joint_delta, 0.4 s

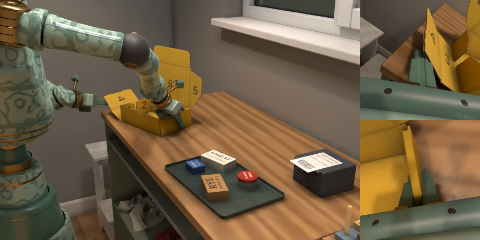R joints 82 21 -119 81 49 -44 88, 576 -87 24, 55 18 -82, 34 -94 2, 9. L joints 13 39 -71 116 -21 -102 143, 384 207 49, 91 26 -32, 34 -92 22, 0. Torso joints 383. Base. Camera -20 -1463 605, 37 86 -35, 91 -41 -3

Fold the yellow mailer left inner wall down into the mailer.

R483498507497456490524496 L566530563618674623482542 T499 B500500500
